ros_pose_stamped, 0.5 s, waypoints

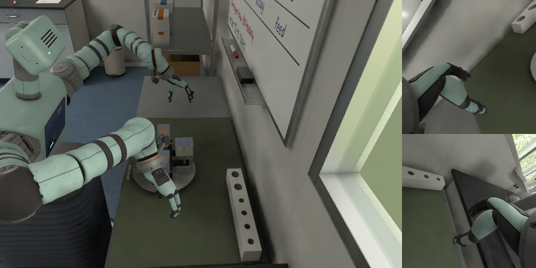R 514 -307 200, 0 0 -100, 58 -81 0, 60, tips 12 3 105, 17 75 105, 3 75 105. L 550 238 199, 0 0 -100, -100 -4 0, 73, tips 12 3 104, 18 -82 106, 3 -82 105. Base. Camera 547 -781 801, 8 79 -61, 100 -7 4
right_pose: {position: {x: 0.5140, y: -0.3066, z: 0.1997}, orientation: {x: -0.953, y: -0.304, z: 0.000, w: 0.001}}
right_gripper: {position: 0.0598}
right_thumb: {thumb_x: 0.0123, thumb_y: 0.0029, thumb_z: 0.1047}
right_index: {index_x: 0.0174, index_y: 0.0754, index_z: 0.1052}
right_middle: {middle_x: 0.0031, middle_y: 0.0751, middle_z: 0.1049}
left_pose: {position: {x: 0.5504, y: 0.2378, z: 0.1988}, orientation: {x: -0.720, y: 0.694, z: 0.000, w: 0.000}}
left_gripper: {position: 0.0733}
left_thumb: {thumb_x: 0.0125, thumb_y: 0.0035, thumb_z: 0.1044}
left_index: {index_x: 0.0181, index_y: -0.0823, index_z: 0.1058}
left_middle: {middle_x: 0.0031, middle_y: -0.0824, middle_z: 0.1053}
base: {forward: 0.0000, left: 0.0000, turn_left: 0.000}

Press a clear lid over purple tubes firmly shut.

finished: true
